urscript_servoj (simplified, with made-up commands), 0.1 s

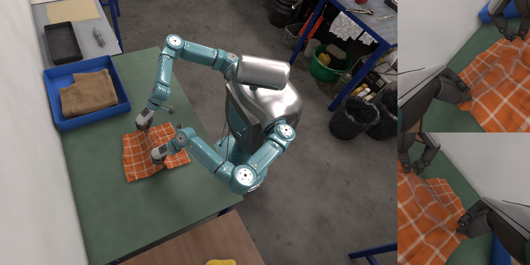R joints 124 33 -105 98 71 -61 61, 636 -112 899, 2 1 -100, 98 21 2, 0, tips 14 39 125, 21 50 125, 4 49 126. L joints 112 27 -89 97 61 -75 65, 631 74 899, 2 0 -100, -99 14 -2, 0, tips 15 -38 126, 21 -51 126, 4 -49 127. Torso joints 151. Base. Camera 774 582 1977, -29 -45 -84, -90 43 8
right: servoj([2.1565, 0.5783, -1.8267, 1.7089, 1.2350, -1.0593, 1.0573])
right: rq_move(255)
right: set_thumb([0.014, 0.039, 0.125])
right: set_index([0.021, 0.050, 0.125])
right: set_middle([0.004, 0.049, 0.126])
left: servoj([1.9564, 0.4788, -1.5550, 1.6888, 1.0652, -1.3143, 1.1404])
left: rq_move(255)
left: set_thumb([0.015, -0.038, 0.126])
left: set_index([0.021, -0.051, 0.126])
left: set_middle([0.004, -0.049, 0.127])
set_torso([0.151])
set_base([0.000, 0.000, 0.0000])

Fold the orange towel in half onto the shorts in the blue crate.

right: servoj([2.2036, 0.5859, -1.7931, 1.7166, 1.2640, -1.1001, 1.0370])
right: set_thumb([0.019, 0.073, 0.108])
right: set_index([0.019, 0.029, 0.115])
right: set_middle([0.006, 0.035, 0.118])
left: servoj([2.0090, 0.4788, -1.5279, 1.6830, 1.1074, -1.3420, 1.1094])
left: set_thumb([0.020, -0.075, 0.108])
left: set_index([0.019, -0.030, 0.115])
left: set_middle([0.005, -0.036, 0.119])
set_base([0.000, 0.000, -0.0001])
